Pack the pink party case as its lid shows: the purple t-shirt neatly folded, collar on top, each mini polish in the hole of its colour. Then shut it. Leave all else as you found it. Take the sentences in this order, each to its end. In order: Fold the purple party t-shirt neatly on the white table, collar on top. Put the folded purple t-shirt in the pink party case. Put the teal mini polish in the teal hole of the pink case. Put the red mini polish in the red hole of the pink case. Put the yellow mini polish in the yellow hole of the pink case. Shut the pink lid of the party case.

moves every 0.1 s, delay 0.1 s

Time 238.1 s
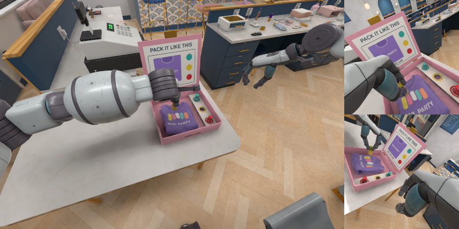C551 R595600381500600500423500564025t521535654i530581655m506581654e669534268 L507614364516598509514507401008t522459653i530434654m505427654e391569298 E480552

L538501511500492500500e544505523
L536502512501493500500e542504520
L536503513501495500500e542503518
L536505513500495500500e542504516
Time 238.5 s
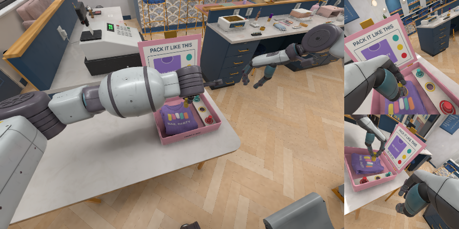C551 R595601381500600500423500564025t521535654i530581655m506581654e669534268 L522615369515598511524507403008t522459653i530434654m505427654e409571307 E480552

L536507513500496500500e541504514
L534508512501496500500e539505512
L531508510501496500500e536505509
L525508509501496500500e531505506
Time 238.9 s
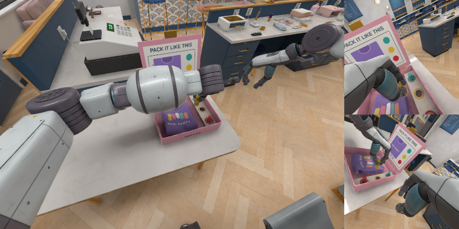C551 R595600381500600500423500564025t521535654i530581655m506581654e669534268 L535618374514598511530506405008t522459653i530434654m505427654e425572312 E480552

L520508507501496500500e526504504
L514510505501497500500
L509509503501498500500
L505508502
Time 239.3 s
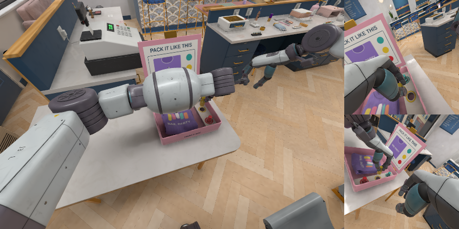C551 R595601381500600500423500564025t521535654i530581655m506581654e669534268 L542622377513598512534507406008t522459653i530434654m505427654e433575313 E480552

L504508501
L503509501
L502509501
L502509501
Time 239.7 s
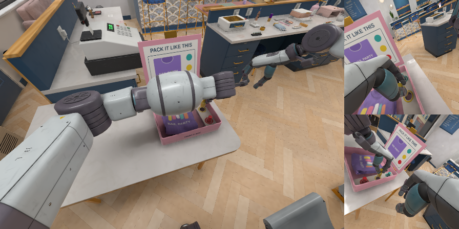C551 R595601381500600500423500564025t521535654i530581655m506581654e669534268 L543626377513598513535507407008t522459653i530434654m505427654e435577313 E480552

L502509501
L501509500
L500508500e501501500
L500506500
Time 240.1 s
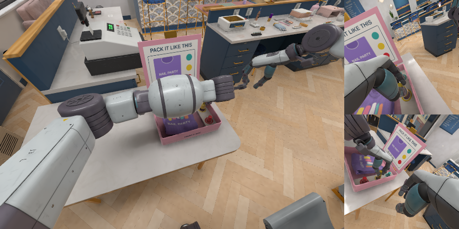C551 R595601381500600500423500564025t521535654i530581655m506581654e669534268 L544629377513598513535507407008t522459653i530434654m505427654e435578312 E480552

hold
hold
hold
L499500500
L499501500
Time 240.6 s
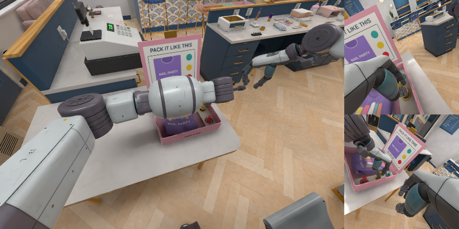C551 R595600381500600500423500564025t521535654i530581655m506581654e669534268 L544630377513598513535507406008t522459653i530434654m505427654e435578312 E480552

L499502500
hold
L499502500
L499503500
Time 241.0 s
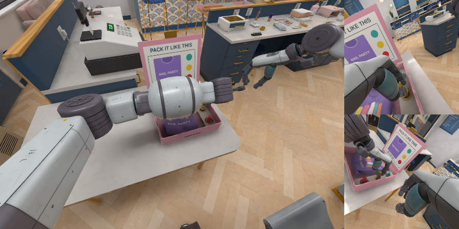C551 R595600381500600500423500564025t521535654i530581655m506581654e669534268 L543631377513598513535507406008t522459653i530434654m505427654e435579312 E480552

L499504500
L500504500
L500504500
L500505500
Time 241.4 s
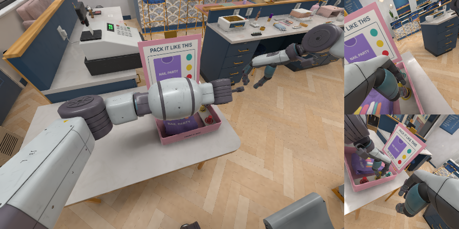C551 R595600381500600500423500564025t521535654i530581655m506581654e669534268 L543632377513598513535507406008t522459653i530434654m505427654e435580312 E480552

L500505500
L500505500
L500505500
L500506500
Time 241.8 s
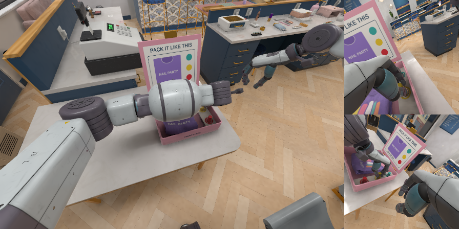C551 R595600381500600500423500564025t521535654i530581655m506581654e669534268 L543635377513598513535507407008t522459653i530434654m505427654e435581311 E480552

L500507500
L500506500
L500506500e501500500
L500505500e501499501
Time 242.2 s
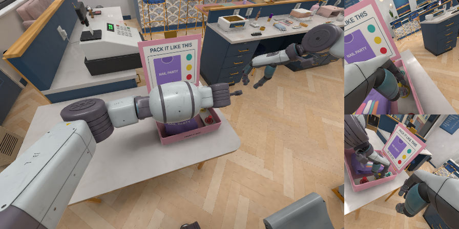C551 R595600381500600500423500564025t521535654i530581655m506581654e669534268 L543637377513598513535507407008t522459653i530434654m505427654e435582311 E480552

L500505500
L500505500
Lt498492498
hold
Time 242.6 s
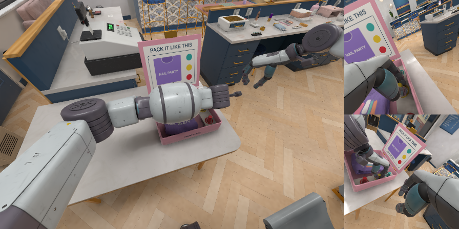C551 R595600381500600500423500564025t521535654i530581655m506581654e669534268 L544638377513598513535508406008t522459653i530434654m505427654e435582311 E480552

hold
L499502499t499496499i500501500m501503499
L500501499t501500500i500501500m500501500
Lt500501500i500499500m500499500
Lt500501500
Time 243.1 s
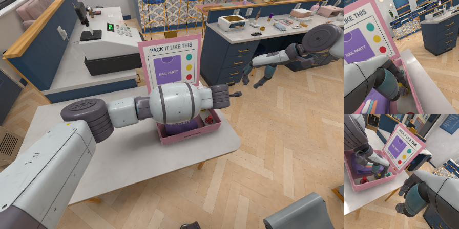C551 R595600381500600500423500564025t521535654i530581655m506581654e669534268 L544638377513598513535508407009t522460653i530434654m505426655e435582311 E480552

Lt500501500i500498500m500499500
Lt500501500i500498500m500499500
Lt500505500i500494500m500495500
Lt499507500i500487500m500493500
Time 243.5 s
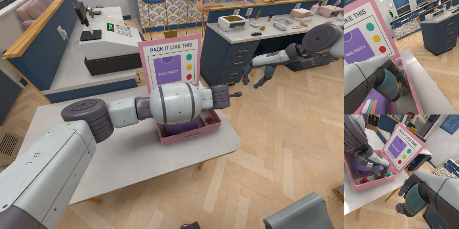C551 R595600381500600500423500564025t521535654i530581655m506581654e669534268 L544638377513598513535507407013t522461653i530432654m505424655e435582311 E480552

Lt499505500m500495500
Lt500501500
Lm501500500
L500499500t500498500i500500501
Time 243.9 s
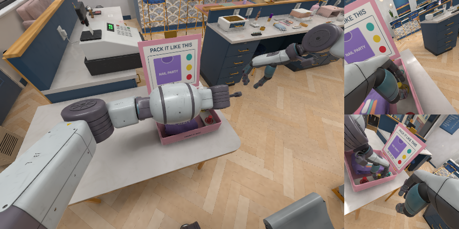C551 R595600381500600500423500564025t521535654i530581655m506581654e669534268 L544638377513598513535507407026t522466653i530419654m505419655e435582311 E480552

L500498500
L500496500t499500500i500500501
L500495500
L500494500t500501500i500499500
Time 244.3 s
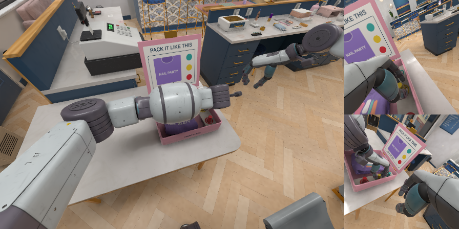C551 R595600381500600500423500564025t521535654i530581655m506581654e669534268 L544637377513598513535508407026t521465653i530419655m506419655e435582311 E480552

L500493499
L499491499m500499500
L499490500
L499489500t500501500i500499500
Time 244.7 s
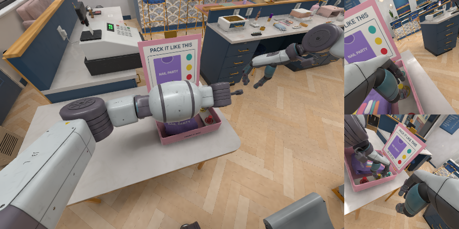C551 R595600381500600500423500564025t521535654i530581655m506581654e669534268 L543634377513598513535508406027t521466653i530419655m506418655e435580311 E480552

L499487499e499491503
L497484498t500502500i500498500m500499500e497489503
L495481498e495489503
L493481496t500502500i500498500m500498500e493491502
